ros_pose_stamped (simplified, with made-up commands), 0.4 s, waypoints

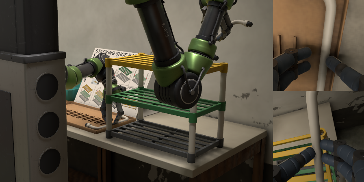R 528 -191 410, 56 12 -82, -6 -98 -18, 6, tips 0 -13 144, 12 10 145, -12 11 145. L 501 273 28, 3 3 -100, 0 -100 -3, 21, tips 0 19 145, 12 -19 146, -12 -19 147. Base. Camera -711 -920 541, 73 64 -22, 66 -75 1
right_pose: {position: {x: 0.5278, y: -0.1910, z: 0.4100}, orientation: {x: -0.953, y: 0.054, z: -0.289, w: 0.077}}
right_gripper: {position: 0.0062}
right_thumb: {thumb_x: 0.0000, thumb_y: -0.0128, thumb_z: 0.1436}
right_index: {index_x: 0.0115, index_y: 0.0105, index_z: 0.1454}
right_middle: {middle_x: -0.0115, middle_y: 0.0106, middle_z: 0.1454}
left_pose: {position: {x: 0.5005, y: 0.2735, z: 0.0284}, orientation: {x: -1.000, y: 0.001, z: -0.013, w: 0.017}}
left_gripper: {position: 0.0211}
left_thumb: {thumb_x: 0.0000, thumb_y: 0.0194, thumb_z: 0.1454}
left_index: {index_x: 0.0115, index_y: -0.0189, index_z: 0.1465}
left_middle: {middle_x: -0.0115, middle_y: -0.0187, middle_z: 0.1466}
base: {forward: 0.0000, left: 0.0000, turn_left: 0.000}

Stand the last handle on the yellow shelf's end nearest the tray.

right_pose: {position: {x: 0.5279, y: -0.1909, z: 0.4101}, orientation: {x: -0.953, y: 0.054, z: -0.288, w: 0.077}}
right_gripper: {position: 0.0000}
right_thumb: {thumb_x: 0.0000, thumb_y: 0.0143, thumb_z: 0.1286}
right_index: {index_x: 0.0115, index_y: -0.0154, index_z: 0.1304}
right_middle: {middle_x: -0.0115, middle_y: -0.0152, middle_z: 0.1305}
left_pose: {position: {x: 0.5001, y: 0.2874, z: 0.0277}, orientation: {x: -1.000, y: 0.001, z: -0.013, w: 0.017}}
left_gripper: {position: 0.0223}
left_thumb: {thumb_x: 0.0000, thumb_y: 0.0211, thumb_z: 0.1455}
left_index: {index_x: 0.0115, index_y: -0.0188, index_z: 0.1465}
left_middle: {middle_x: -0.0115, middle_y: -0.0180, middle_z: 0.1460}
